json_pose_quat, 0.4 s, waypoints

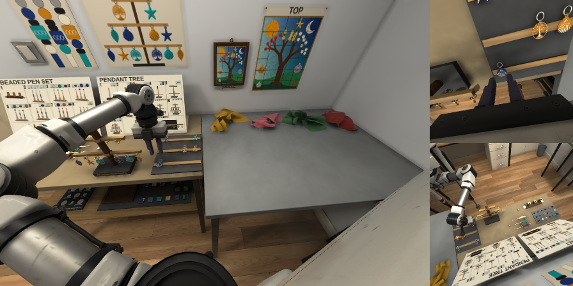R 722 -5 77, -15 6 -99, -35 -94 0, 24. Base. Camera 246 -37 482, 68 -33 -66, -44 -90 0
{"arm": {"position": [0.722, -0.005, 0.077], "rotation": [0.016, -0.981, 0.178, 0.078], "gripper": 0.024}, "base": [0.000, 0.000, 0.000]}

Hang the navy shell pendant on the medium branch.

{"arm": {"position": [0.732, -0.011, 0.045], "rotation": [0.029, -0.971, 0.177, 0.156]}}
